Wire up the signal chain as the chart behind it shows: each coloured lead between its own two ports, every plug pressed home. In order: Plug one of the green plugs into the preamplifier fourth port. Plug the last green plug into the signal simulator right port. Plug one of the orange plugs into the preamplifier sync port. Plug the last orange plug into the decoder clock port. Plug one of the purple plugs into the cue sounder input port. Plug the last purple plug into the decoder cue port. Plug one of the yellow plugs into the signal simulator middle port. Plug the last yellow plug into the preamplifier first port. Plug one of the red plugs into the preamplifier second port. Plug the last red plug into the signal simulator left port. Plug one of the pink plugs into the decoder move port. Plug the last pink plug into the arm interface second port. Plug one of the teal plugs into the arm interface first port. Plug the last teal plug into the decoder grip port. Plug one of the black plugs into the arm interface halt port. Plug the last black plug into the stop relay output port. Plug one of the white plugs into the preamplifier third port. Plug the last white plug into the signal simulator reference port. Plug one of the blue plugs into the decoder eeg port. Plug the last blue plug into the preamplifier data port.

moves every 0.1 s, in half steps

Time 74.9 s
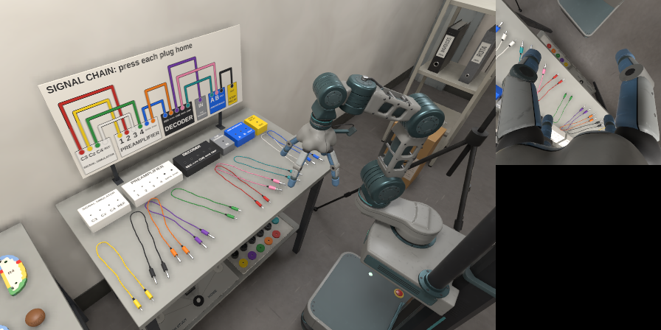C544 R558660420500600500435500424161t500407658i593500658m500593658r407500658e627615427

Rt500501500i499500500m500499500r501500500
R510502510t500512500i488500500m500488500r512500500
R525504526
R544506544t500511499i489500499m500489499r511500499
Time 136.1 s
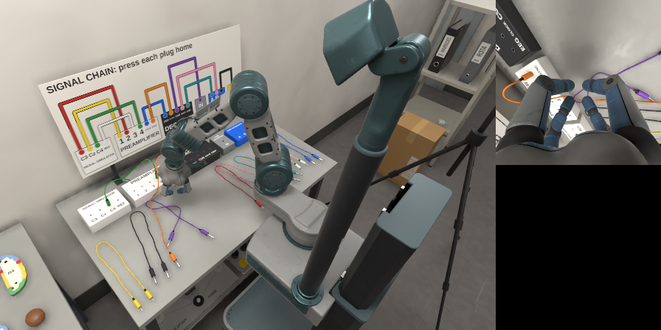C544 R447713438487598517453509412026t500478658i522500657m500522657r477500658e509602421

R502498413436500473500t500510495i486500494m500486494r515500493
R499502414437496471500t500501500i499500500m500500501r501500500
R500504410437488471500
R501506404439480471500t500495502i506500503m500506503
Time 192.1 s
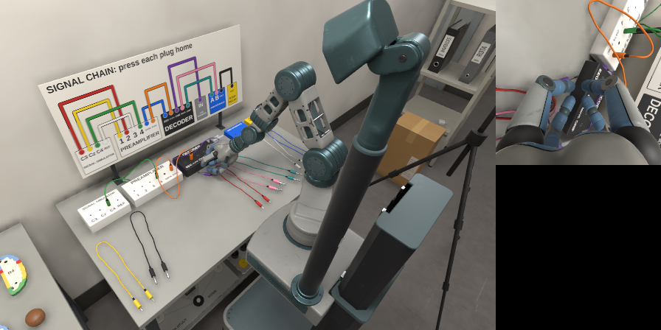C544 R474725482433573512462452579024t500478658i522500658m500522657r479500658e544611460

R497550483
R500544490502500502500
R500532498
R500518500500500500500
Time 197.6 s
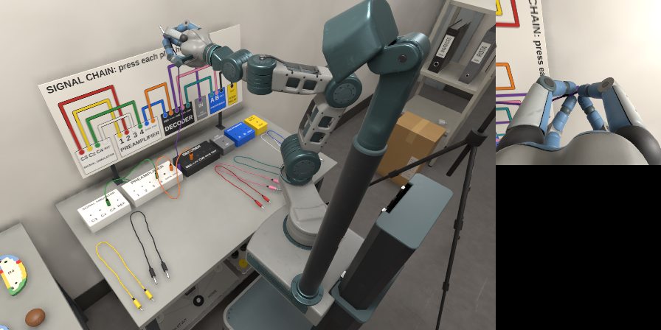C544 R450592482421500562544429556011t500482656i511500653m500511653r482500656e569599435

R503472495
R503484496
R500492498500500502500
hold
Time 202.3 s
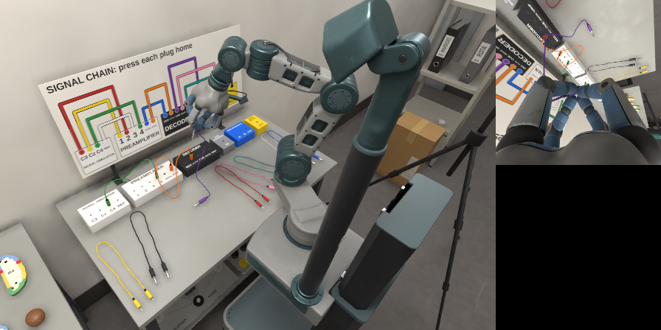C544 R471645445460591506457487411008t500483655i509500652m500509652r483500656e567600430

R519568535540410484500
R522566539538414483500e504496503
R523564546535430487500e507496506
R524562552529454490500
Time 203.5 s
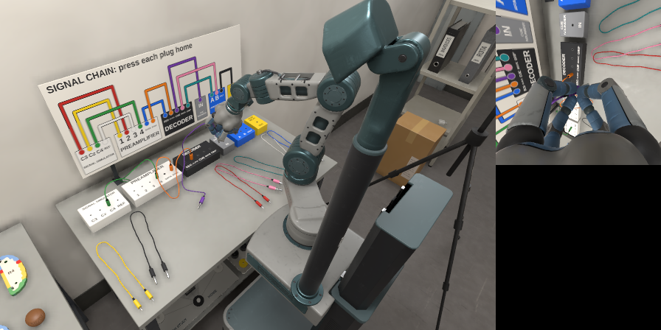C544 R486681482466589530498531405008t500483655i509500652m500509652r483500656e567598429

R523538574516512513500
R525536575517506516500
R527536575519502518500
R527534577520502521500e499498533
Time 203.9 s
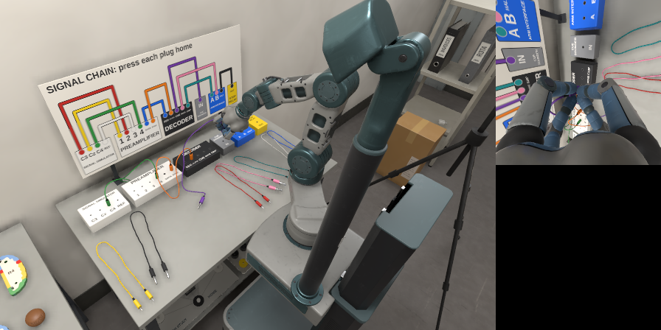C544 R491689499458581542491542410008t500483655i509500652m500509652r483500656e565598432

R523534576520502521500e499502547
R521534576518500520500e493508556
R512540572517500518500e479514561
R499544565511502515500
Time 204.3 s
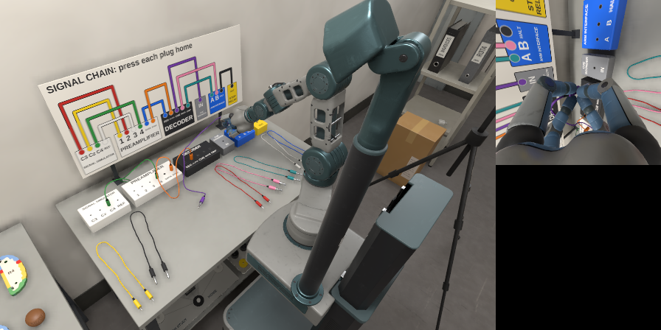C544 R494697514449570551485551415008t500483655i509500652m500509652r483500656e563599443

R488546551506502509500
R480546537
R481534523
R488516510
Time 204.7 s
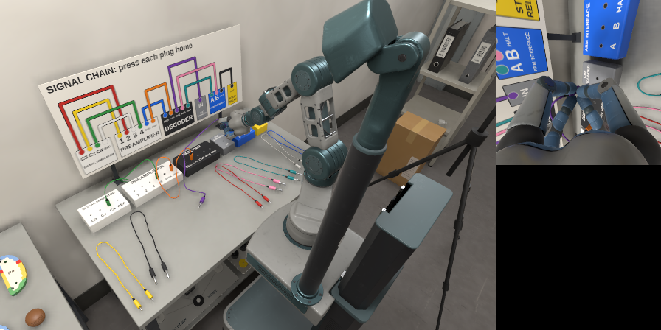C544 R491705521448567552484552416008t500483655i509500652m500509652r483500656e555604454

hold
Rt500509496i493500496m500493496r515500492
Rt500505498i499500500m500499500r509500496
R498504500
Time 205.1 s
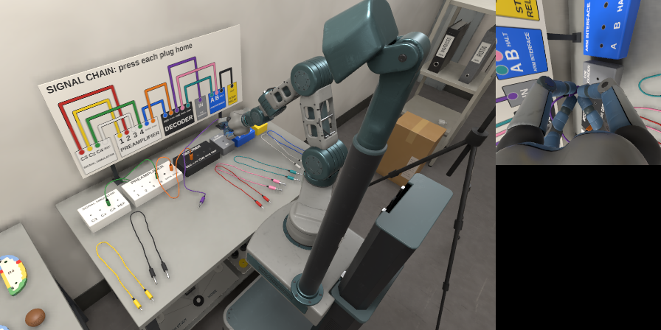C544 R491705521448567553483552416010t500482656i511500653m500511653r483500656e555604455

R495518505
R492532509
R493534507
R496526501
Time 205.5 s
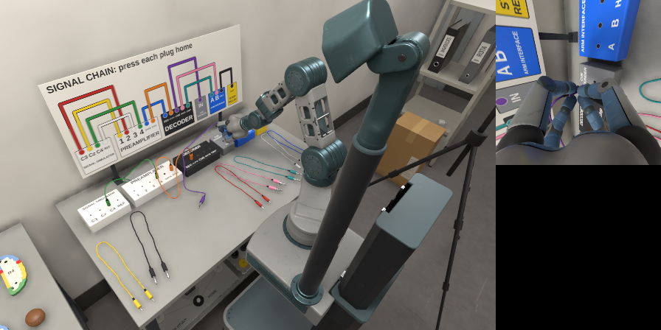C544 R489711522448567552483552416010t500482656i511500654m500511653r482500656e551607458

R500514500
R500506500
R500502500
hold
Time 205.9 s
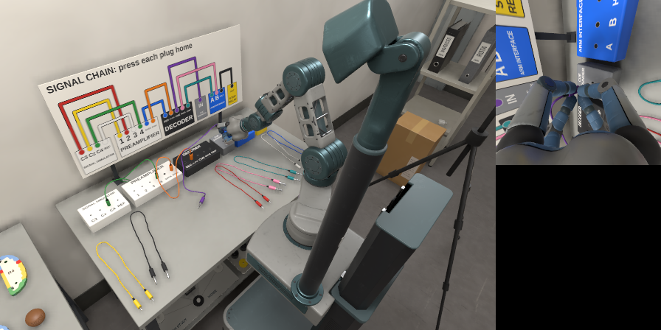C544 R489713522448567553483552416010t500482656i511500654m500511653r482500656e550608460

hold
R500500500
R502506498
R503512495
R503516495
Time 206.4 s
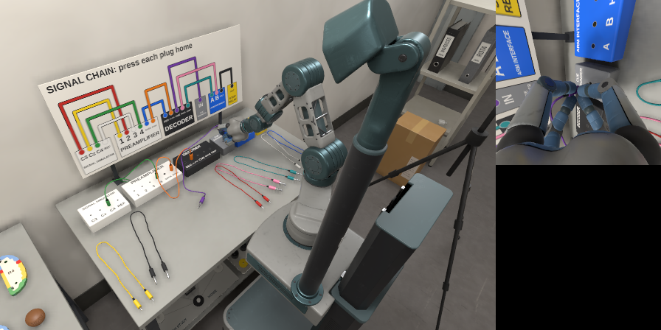C544 R490714522448567553483552416010t500482656i511500654m500511653r482500656e549608460

R500514498
R500512500
R500510500
hold
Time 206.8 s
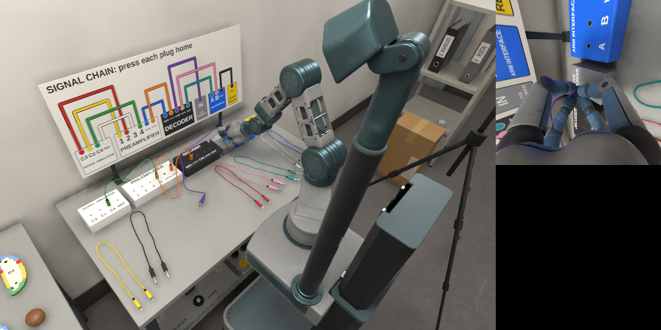C544 R490717522448567553483552416010t500482656i511500654m500511653r482500656e548610462

R500502500
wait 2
R500504502t500510496i491500495m500491495r516500492
R498508502498500498500t500512494i489500493m500489493r518500490
R498512502497500495500r519500490
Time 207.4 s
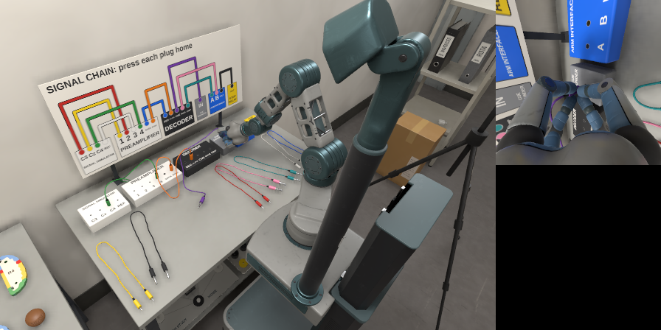C544 R490718522448568552483552416009t500482656i510500653m500510653r483500656e547610462

R500514500495500495500i489500494
R502518500495500495500t500513494i488500493m500488493r521500489
R502522500495500495500t500516492i484500490m500484490r525500485
R500518500493500494500t500518490i480500487m500480487r529500482
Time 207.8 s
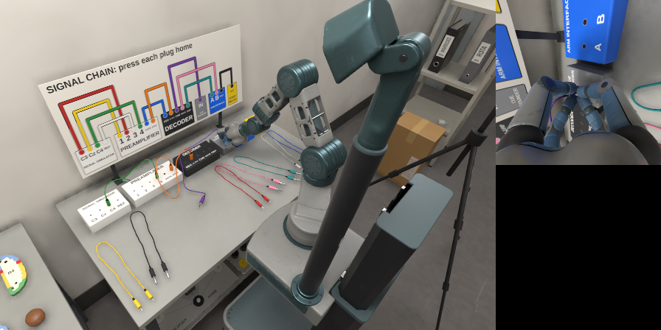C544 R490720522450570551485551415007t500483656i509500653m500509652r483500656e546611463

R502522498491500492500t500521488i477500483m500477483r532500478
R502526498490500490500t500523486i473500480m500474480r535500475
R502528498490500490500t500524484i471500476m500471476r536500471
R502526498490500490500
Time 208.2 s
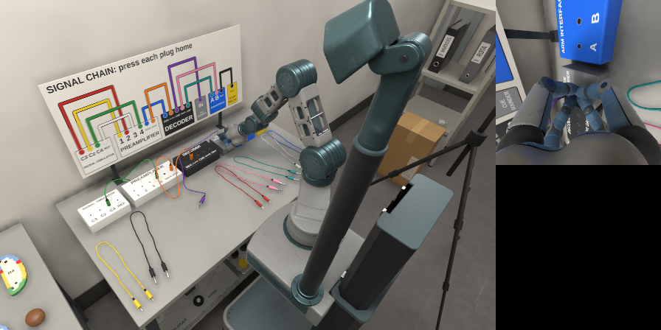C544 R490722522453575547487547413005t500485655i508500652m500509652r485500655e545611464

R503522496
R502520498495500495500
hold
hold
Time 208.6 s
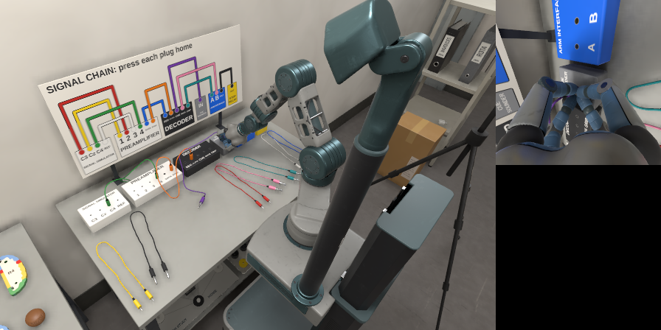C544 R490723522454576546488546412005t500485655i508500652m500508652r485500655e544612465

R502510498496500497500t500524485i472500477m500472477r536500472
R500500500500500500500t500517490i480500486m500480486r528500481
R500494500t500504498i498500499m500498499r509500495
R500492500t500494502i512500505m500512505r494500502
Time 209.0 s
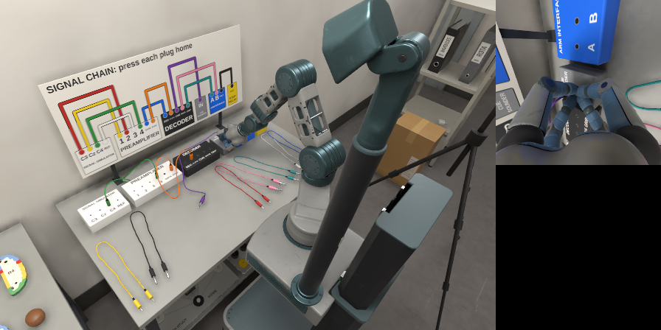C544 R490723522454576546488546412007t500484655i510500653m500510653r485500655e545611464

R502488498t500493503i513500505m500513505r492500502
R507482493t500493503r491500503
R521480480t500494502i507500502m500507502r493500502
R532476466496500499500t500498501i503500501m500502501r497500501
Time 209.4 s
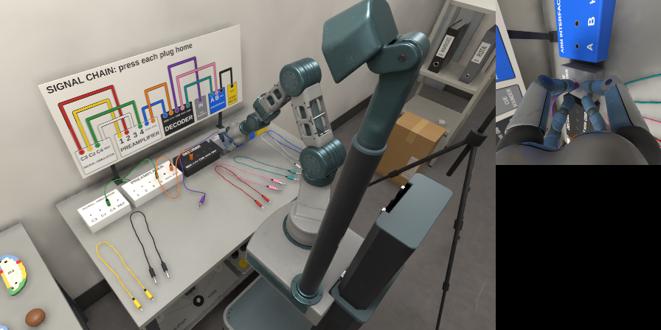C544 R493719519454576546488546412027t500476658i522500658m500522657r476500658e548609461

R540468445483506505500t500501499i501500500r501500499
R537464428465514511500t500502499r502500499
R512474415446522515500
R482488408430528514500i499500500m500498500
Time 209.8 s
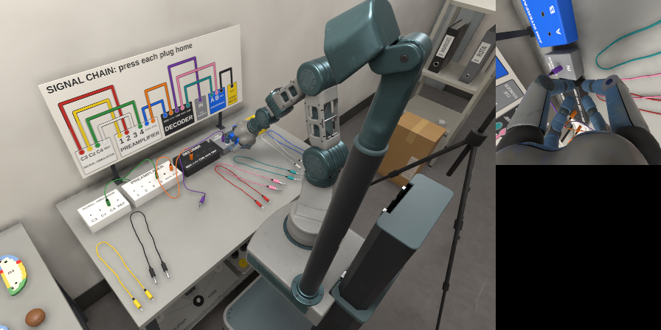C544 R498713503452583529474518405026t500477657i522500657m500522658r478500657e558602453

R461498412423528509500t500501500m500499500r501500500
R457500422422528504500
R456500426423528496500
R454502425424526490500
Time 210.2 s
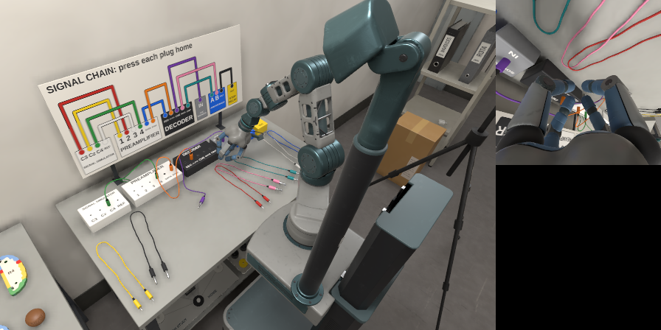C544 R489713485453588491454467417024t500478657i521500657m500521658r478500657e555603456

R452504425426522483500
R453506423428520475500
R448508418432516465500
R445512411437512460500
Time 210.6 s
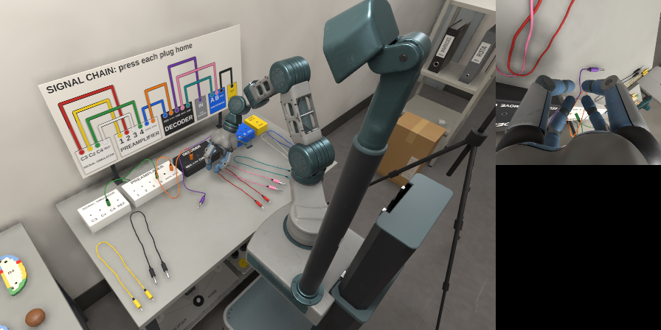C544 R479714467466582454435445448024t500478657i521500657m500521658r478500657e540610466

R441520408447508458500
R445524409459504461500
R455524423473502472500
R469520444487502485500
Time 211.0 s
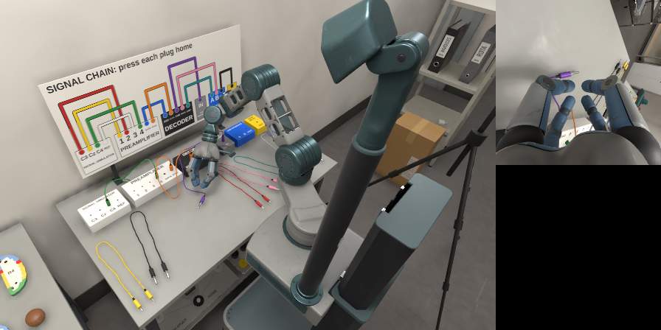C544 R469719449484574435420451465024t500478657i521500657m500521658r478500657e519620471

R484512470495500495500
R495506487
R498502498500500500500
hold
hold
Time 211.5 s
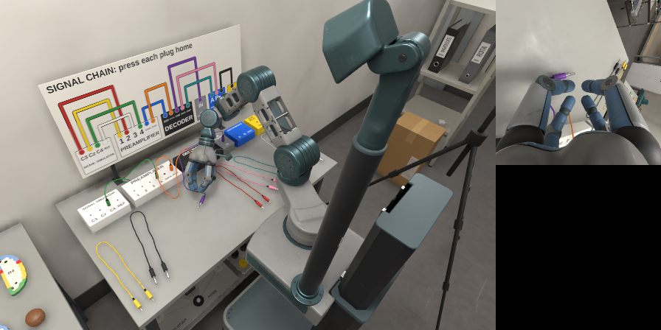C544 R467720447485573434420452465024t500478657i521500657m500521658r478500657e516621470

hold
R509518498500502500500
R515538495500506500500
R519550496500508500500
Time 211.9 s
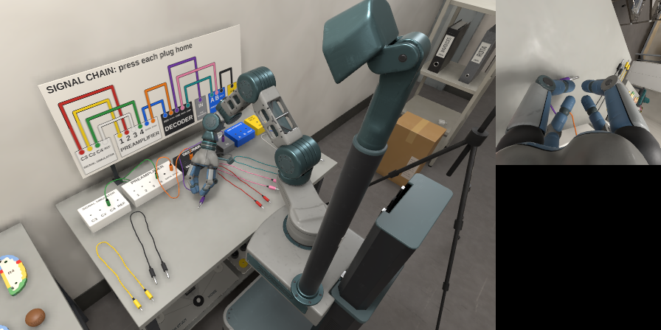C544 R469725446483573434419452467024t500478657i521500657m500521658r478500657e516623471

R517550495500508500500
R511542498
R504532499
R500518500
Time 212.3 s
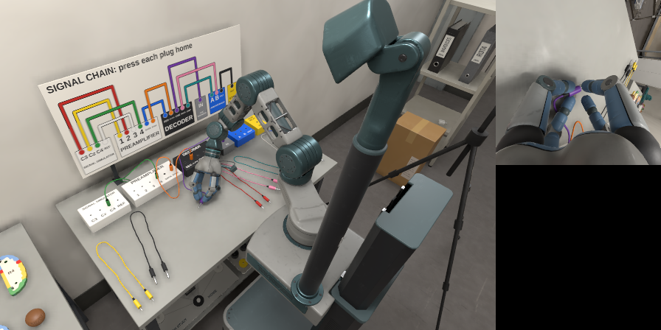C544 R471733446481573434418452470022t500480657i521500657m500521658r480500657e515627474

R500508500
Rt500501500i495500498m500494498r503500499
Rt500507497i487500494m500486493r511500495
Rt500511495i480500490m500479489r518500491
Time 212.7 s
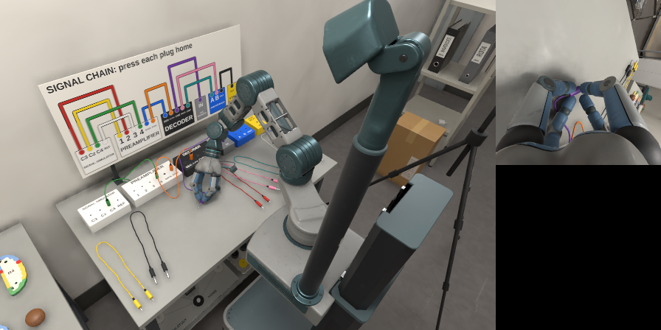C544 R471733446481573434418452469012t500482656i513500654m500512654r481500656e515627474

Rt500511495i483500491r518500491
Rt500509495i491500495m500491495r516500492
Rt500508496i493500496m500493496r514500493
Rt500515492i483500489m500483489r525500486
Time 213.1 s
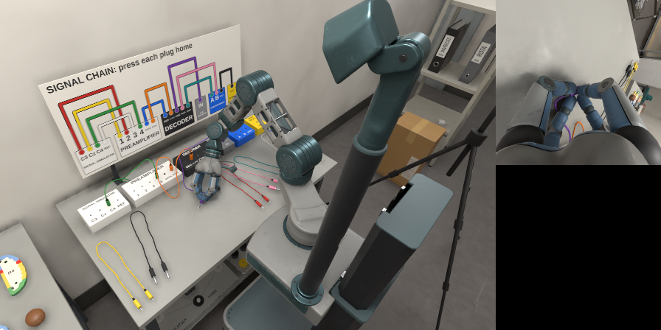C544 R471733446481573435418452469008t500482656i510500653m500509652r482500656e515627474

Rt500524485i471500478m500472478r536500474
Rt500524484i471500476m500471476r537500472
Rm500472477
hold
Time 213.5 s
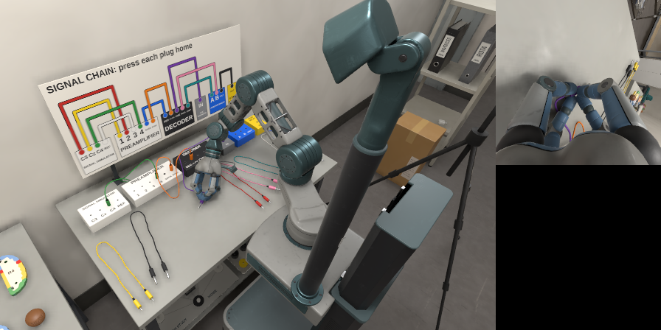C544 R471733446481573435418452469005t500483655i509500652m500507652r483500655e515627474

hold
R498480508504498501500t500520488i475500481m500476482r532500477
R498458520509494504500t500518490i478500484m500479485r529500480
R500442539529482510500t500515492i482500488m500483488r525500484
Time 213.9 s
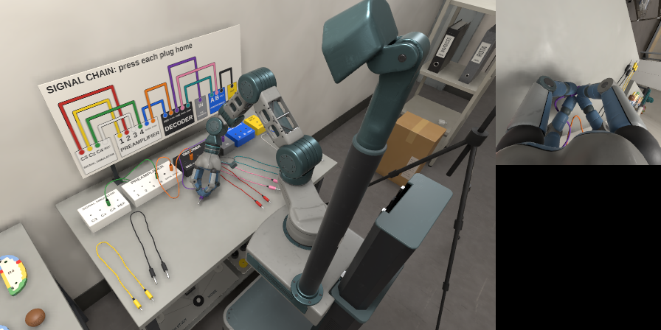C544 R471728449482577438420452464006t500483655i509500652m500508652r483500655e517624472

R503440554548470516500t500510495i490500493m500491494r518500490
R502444560561464521500t500505498i496500498m500497498r510500495
R502450558565460524500t500507497i494500496m500495497r513500493
R503456556567460524500t500510495i491500494m500492495r516500491
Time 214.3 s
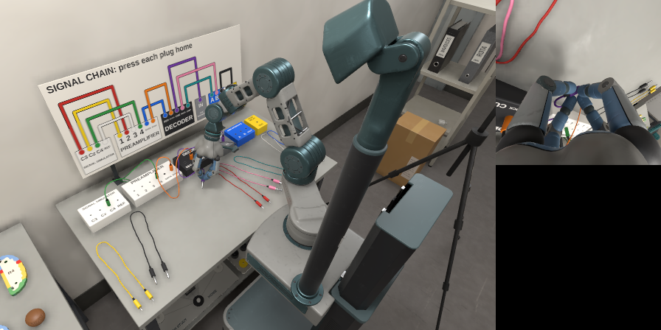C544 R471717462480594471441465427009t500482656i511500653m500509652r482500656e527609458

R503460554567460522500t500511494i488500493m500489493r518500490
R504464552567462522500t500513493i486500492m500487492r521500488
R503466554567462522500t500514493i484500491m500485491r523500487
R503468556567460524500i485500490
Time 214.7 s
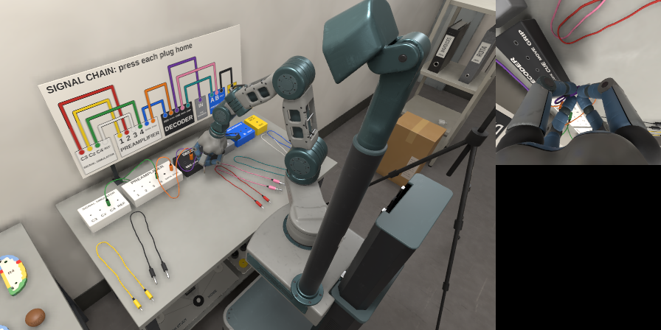C544 R472710474467594509469498405007t500482655i510500653m500508652r483500656e540601445

R502468560567460524500m500486491r522500487
R498472567569462522500
R491480572567462522500
R475504570555468520500e476520526
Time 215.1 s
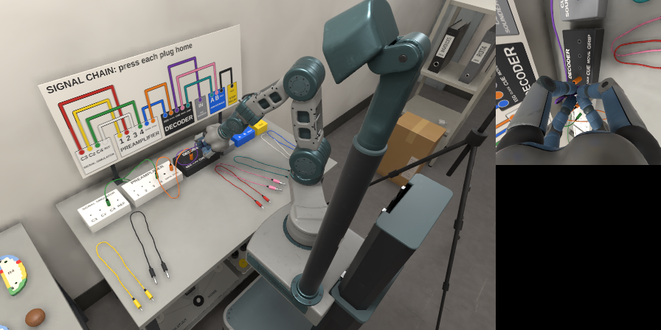C544 R470705489447576537493539408007t500482655i510500653m500508652r483500656e546600442

R464532564542476515500e448536542
R469546543525486509500e441538541
R484546519
R495530505
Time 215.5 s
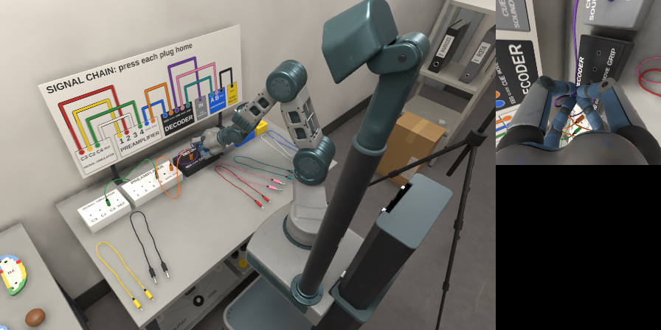C544 R465713496439567542498552415007t500482655i510500653m500508652r483500656e536606450

R498514500t500511495i489500493m500490493r519500489
Rt500505498i496500498m500497498r511500494
Rt500504499i499500499m500499500r508500496
Rm500499500
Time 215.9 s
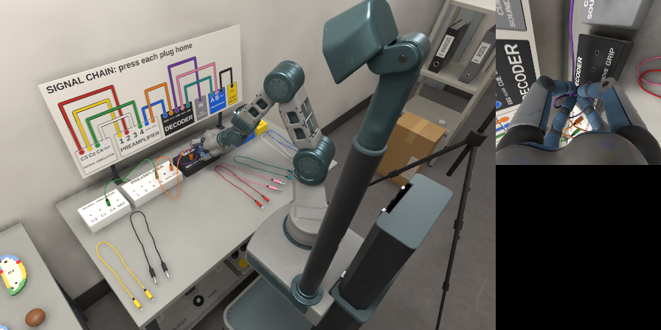C544 R464714496439567543498552415010t500481656i512500653m500510653r482500656e534607450

Rt500505498
hold
R500502502t500509495i491500496m500493496r514500493
R497506504t500511494i489500494m500490494r516500491
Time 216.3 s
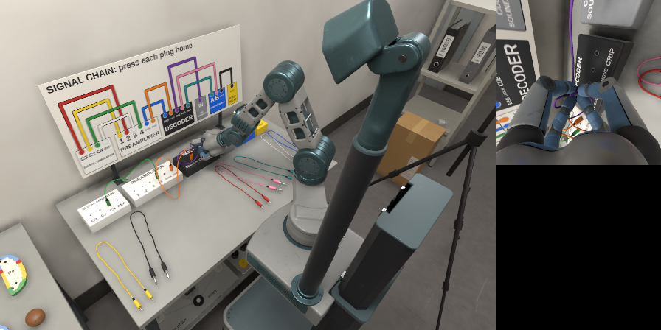C544 R464714497439567543498552415009t500482656i511500653m500509653r482500656e534607451

R497510504t500512494i488500494m500489494r517500491
R498514500m500490494
R498514500r517500491
R500514500498500498500
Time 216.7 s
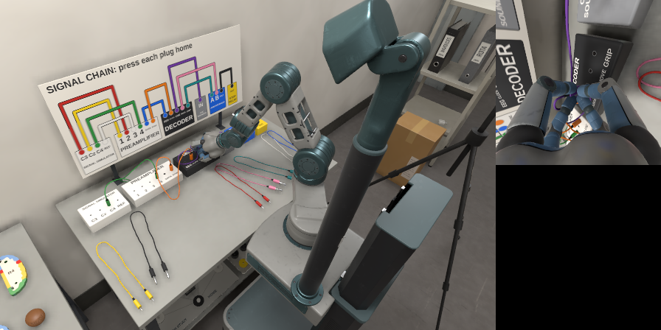C544 R464717497439567543498552415008t500482656i510500653m500509653r483500655e532609452

R500514500
R500514500497500495500
R500516500495500495500t500512494i487500492m500488493r519500490
R500520500495500493500t500515492i483500489m500484490r524500486
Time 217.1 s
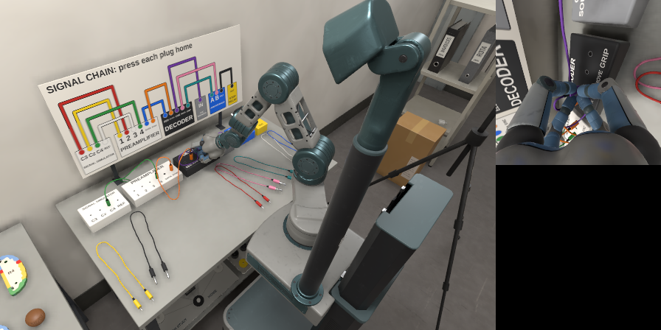C544 R464719497441570541499550413007t500482656i510500653m500508652r483500655e531610453

R502520500495500493500t500518490i479500486m500481487r527500483
R502522498494500491500t500521488i476500482m500477483r531500479
R502524498492500488500t500523486i473500479m500474480r534500476
R503526496492500488500t500525484i470500475m500472476r537500472
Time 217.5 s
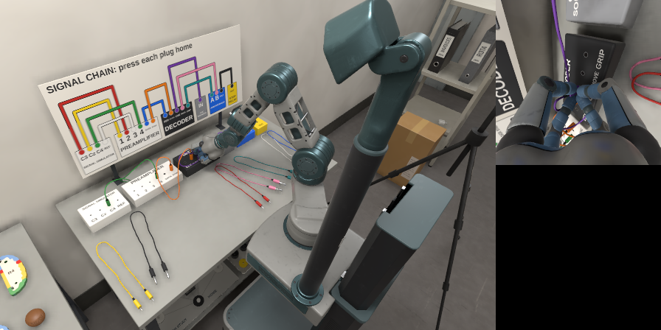C544 R464722497445574539501547412005t500483655i510500653m500507652r484500655e530610453

R502524498492500488500
R504524499494500491500i470500476
R502522498495500493500r535500474
hold
hold
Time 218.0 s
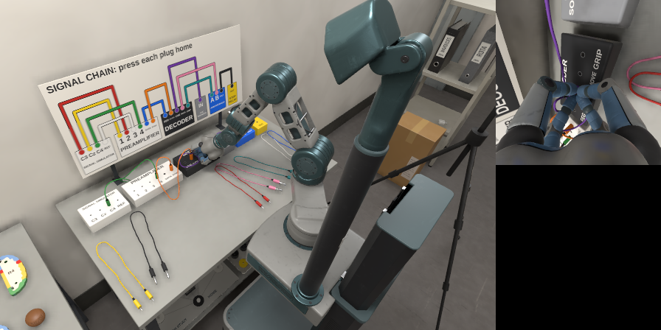C544 R464723497447576537503546411004t500484654i510500653m500507652r485500654e529611454

R502510500498500498500t500520488i474500480m500476481r532500477
R500500500500500500500t500509495i489500492m500491493r517500490
R500496500t500495501i508500502m500511503r497500500
R500492500t500490503i515500505m500518506r490500503
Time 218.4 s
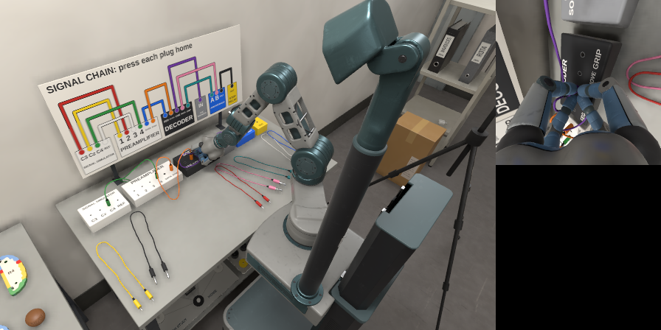C544 R465722496446576537503546411011t500482655i513500653m500512653r484500654e530610454

R502488498t500490503r488500503
R507484495t500491503i511500503r488500503
R524482484t500497501i508500502m500507502r491500502
R539474471t500501500i503500501r494500502
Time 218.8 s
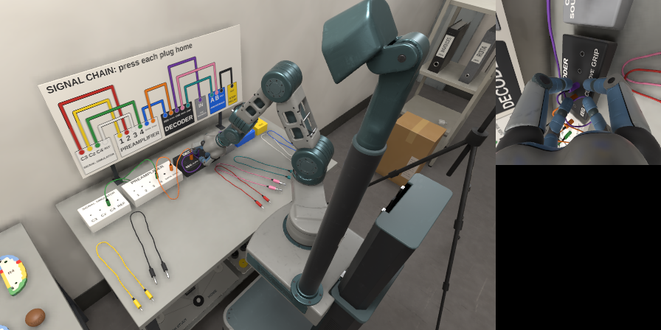C544 R468719494447576538503546411034t500473658i526500657m500526658r471500658e533608452

R549468449497500495500m500501500r500500501
R549464429492502490500i499500500r503500500e570472449
R522474402489502485500r504500499e558482445
R495486385485502483500t500505500i494500500m500494500r507500499e524494452
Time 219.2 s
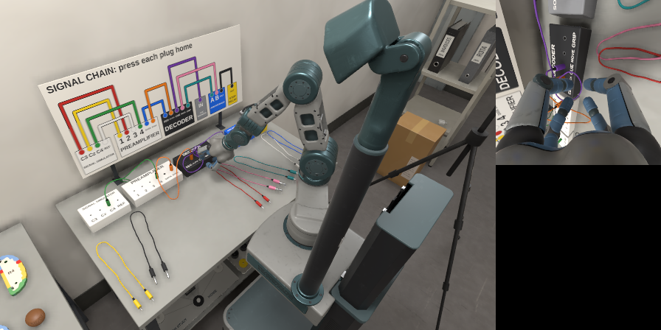C544 R475713477452581533505540409032t500475657i526500658m500526658r473500658e545602442

R471494375482502478500t500501500i498500499m500498499r503500499
R460500375481504476500t500508496i487500494m500487494r513500494
R458500375479504473500t500502500i497500500m500497500r503500500
R458502375477504473500t500507498i489500496m500489496r510500496
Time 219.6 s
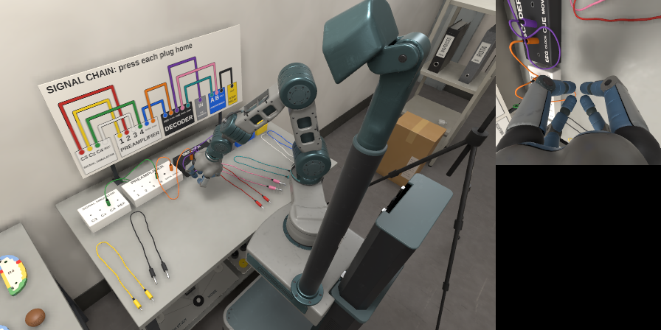C544 R468713451468592522508526404018t500481656i518500656m500518655r482500655e540601434

R458502375475504470500t500513494i481500490m500481490r518500490
R458502377475502470500t500498501i503500502m500503502r497500502
R456502377474502468500i510500505m500509505
R456502377474504468500
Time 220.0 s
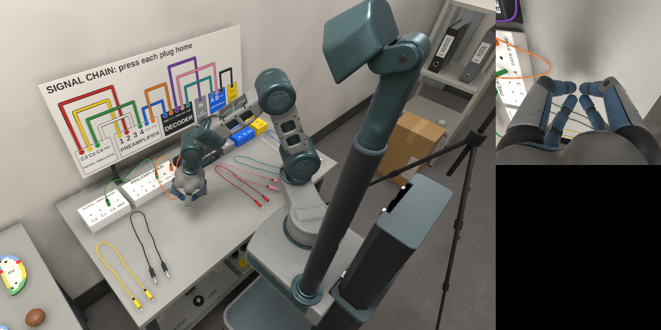C544 R460713425489599506509507401018t500481657i518500656m500517656r482500656e526603429

R458502377474504470500i505500502
R458502377474504470500
R460502377475504470500m500501500e406544472
R458504377475504470500e398546469
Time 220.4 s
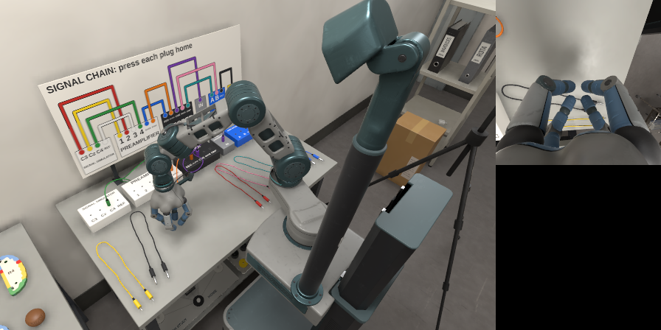C544 R452713399510599489505488401022t500479657i520500657m500520658r480500657e507610423

R460504377475504472500e395548466
R458506377477502475500
R460508377479502475500
R460512377478504477500
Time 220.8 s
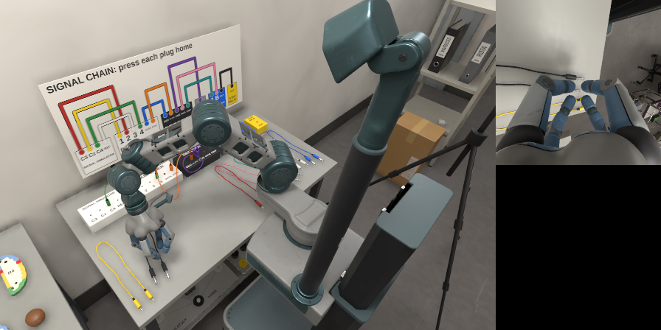C544 R444714373528592474499473404022t500479657i520500657m500520657r480500657e485620414

R461518384482504480500
R465522393485502485500
R474524411488502489500
R481522435491502494500
